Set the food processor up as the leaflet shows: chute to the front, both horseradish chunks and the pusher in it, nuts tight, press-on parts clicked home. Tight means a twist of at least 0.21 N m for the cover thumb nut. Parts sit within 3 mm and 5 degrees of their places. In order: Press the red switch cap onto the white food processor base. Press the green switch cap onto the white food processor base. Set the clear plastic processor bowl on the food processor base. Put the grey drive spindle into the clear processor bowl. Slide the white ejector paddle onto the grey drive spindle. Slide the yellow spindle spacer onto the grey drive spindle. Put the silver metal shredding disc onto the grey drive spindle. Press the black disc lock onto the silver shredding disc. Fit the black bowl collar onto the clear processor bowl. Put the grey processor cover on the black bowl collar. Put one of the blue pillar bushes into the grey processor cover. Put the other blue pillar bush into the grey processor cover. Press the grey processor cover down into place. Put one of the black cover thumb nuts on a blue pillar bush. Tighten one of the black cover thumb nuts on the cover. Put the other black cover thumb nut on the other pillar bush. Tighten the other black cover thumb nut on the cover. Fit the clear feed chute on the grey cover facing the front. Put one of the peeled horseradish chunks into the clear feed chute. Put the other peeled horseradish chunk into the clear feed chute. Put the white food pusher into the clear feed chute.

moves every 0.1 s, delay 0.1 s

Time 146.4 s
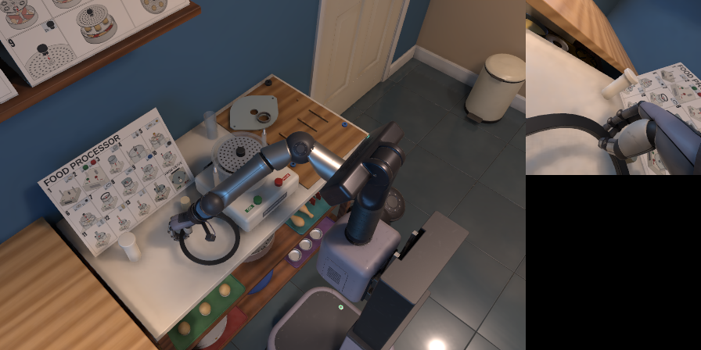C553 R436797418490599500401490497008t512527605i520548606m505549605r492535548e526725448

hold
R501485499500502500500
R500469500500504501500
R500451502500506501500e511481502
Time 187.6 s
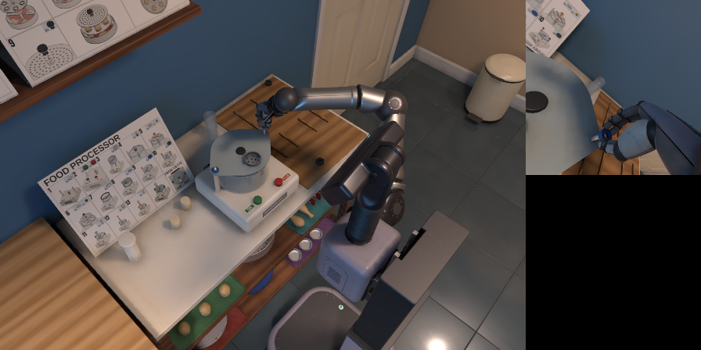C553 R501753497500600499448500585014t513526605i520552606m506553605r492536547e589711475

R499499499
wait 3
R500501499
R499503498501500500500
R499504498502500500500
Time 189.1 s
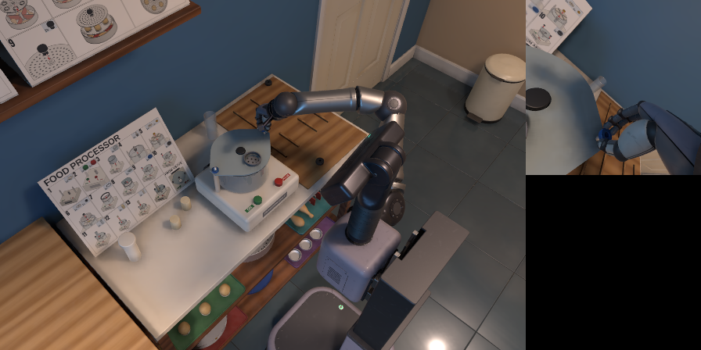C553 R500756497500600501448499585014t513526605i520552606m506553605r492536547e589712475

R500505499
R500506499
R500506499
R500506499
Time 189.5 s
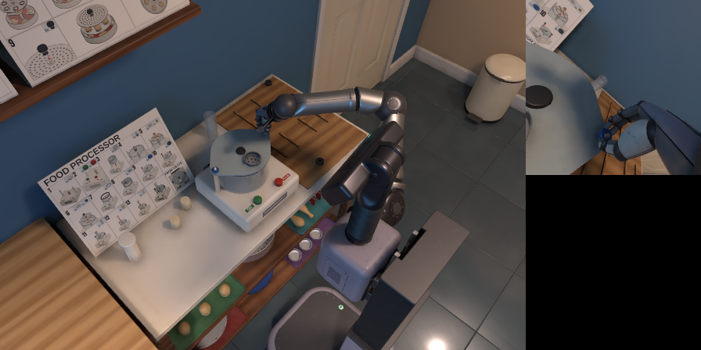C553 R500758497500600501448499585014t513526605i520552606m506553605r492536547e589712475

R500506499
R500505499
hold
hold
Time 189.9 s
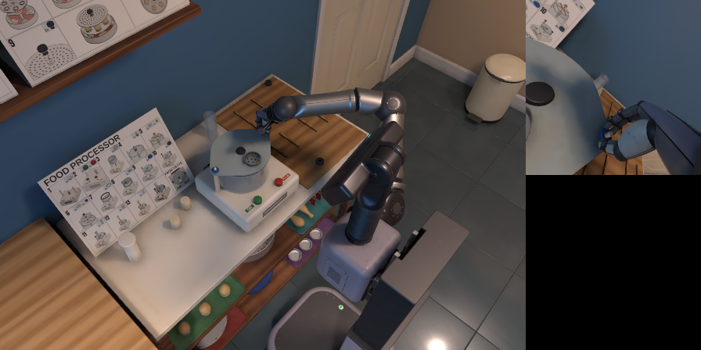C553 R500760497500600501448499585014t513526605i520552606m506553605r492536547e589713475

R499501499
hold
Rt503515495m499494498
hold
Rt502508498i499495498m500497499
R499500499t500501500i500499500m501500500
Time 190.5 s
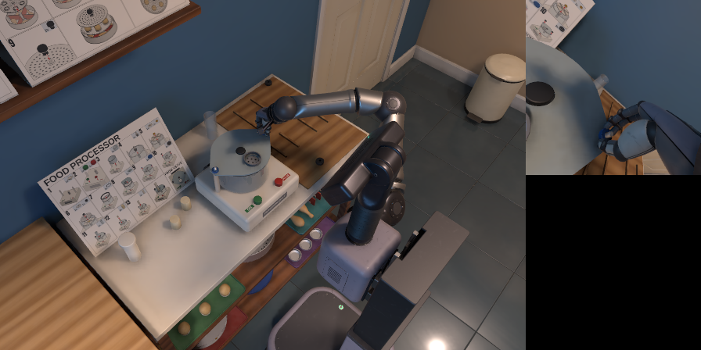C553 R500760497500600501448499585014t513525605i520552606m505553605r492536547e589713475

Rt500499500i500501500m501502500
Rt500497500i500502500m500503500
R500500499t500496500i500504500m500504500
Rt500493500i500509500m500507500r500499502
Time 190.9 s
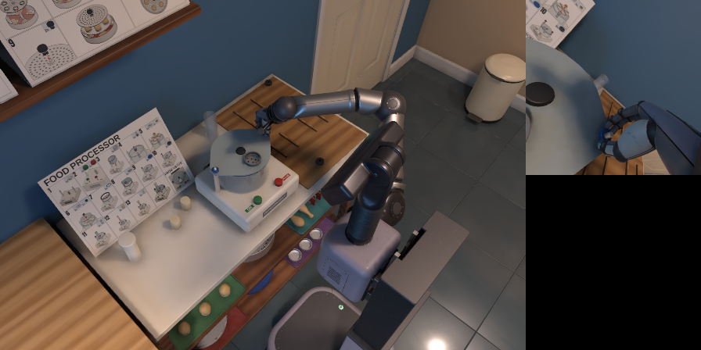C553 R500760497500600501448499585019t513523605i520554606m505555605r492536547e589713475

R501494500t500484499i500518499m500514500r500499504
R504481502500501500500t500481499i500520498r500498505
R514472508500504500500t500488500i500512499m500508500r500499505
R531472517501508500500t500497500i500502500r500499505e524503498
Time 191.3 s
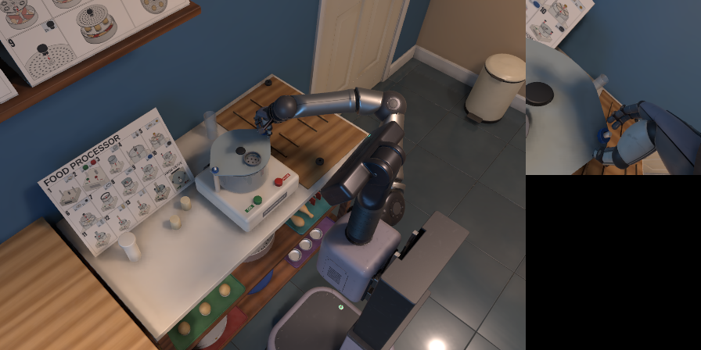C553 R502756498500600501449499586054t513505604i520574605m506569605r492534552e590712475

R547479526500512500500t500502500i500497501e535511500
R558487531500514500500t500503500m500501500e542517500
R563492532500515500500i500498500e544521499
R565495530500516499500e544526499
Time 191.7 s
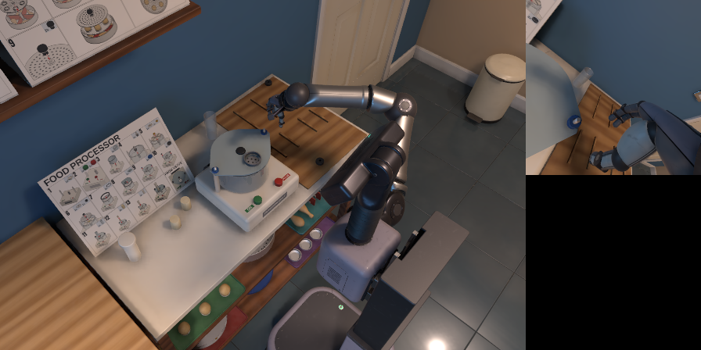C553 R515751506500600501459499591051t512507604i520572605m506570605r492533555e602716475

R566497528500516499500e541535501
R567498527500516499500e538544503
R568499526500516499500e536547501
R570500525500516499500e532547499
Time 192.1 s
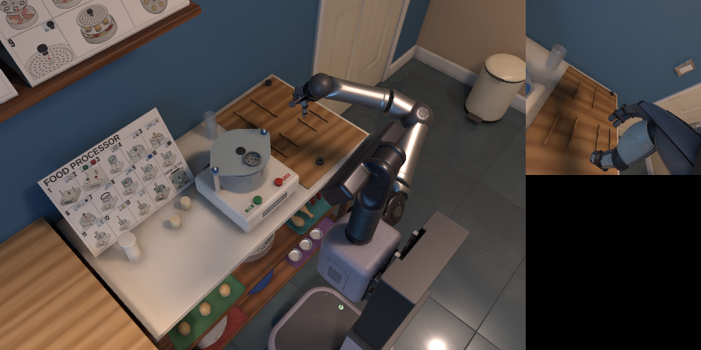C553 R539750517500600501477499597050t513508604i520571605m506571605r492533555e615728475

R570500523500516499500e529546496
R571500522500516499500
R571501521500516499500
R572501519500516499500
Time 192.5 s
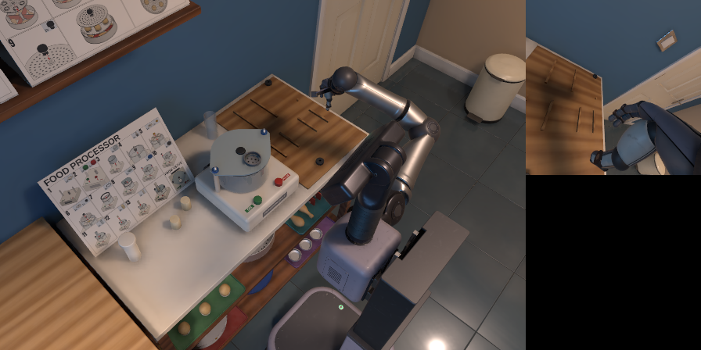C553 R561750525500600501494499600050t513508604i520571605m506571605r492533555e624742474

R572501517500516499500
R572501515500517499500
R572501514500517499500e515527488
R573501512500516499500e514522487
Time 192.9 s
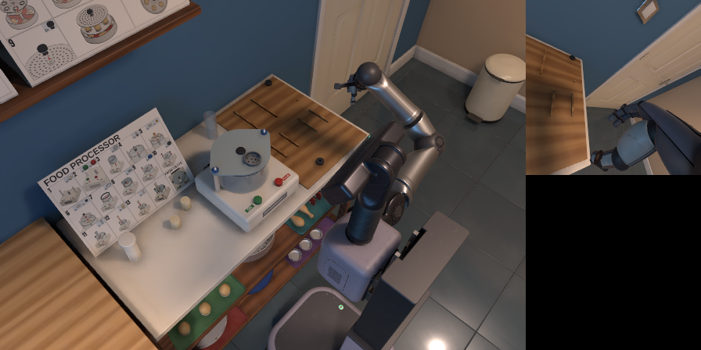C553 R581750530500600501510499600050t513508604i520571605m506571605r492533555e629753471

R574501510500516499500
R574501508501516499500
R573501506501516499500
R571501504500516500500e510513487
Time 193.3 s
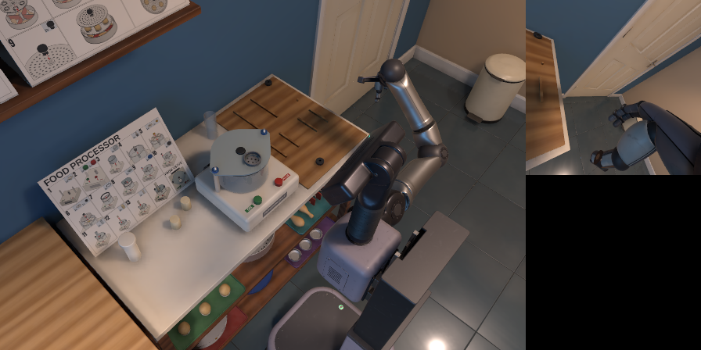C553 R607751534500600501529499596050t513508604i520571605m506571605r492533555e633759467

R565501502500514500500
R553501500500512499500
R537501499500508499500
R521500499500505499500
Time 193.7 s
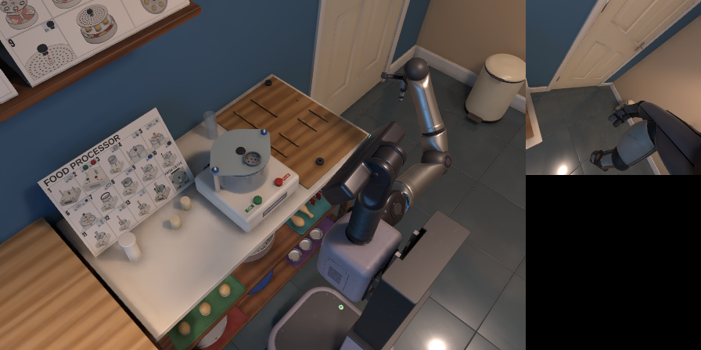C553 R624752535500600501541500591050t513508604i520571605m506571605r492533555e635761464

hold
hold
hold
hold
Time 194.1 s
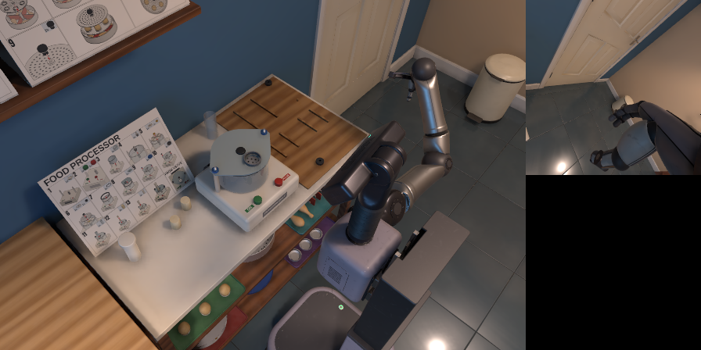C553 R628752535500600500543500590050t513508604i520571605m506571605r492533555e635762464

hold
hold
R498499500
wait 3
R499499500
hold
hold
B500499502
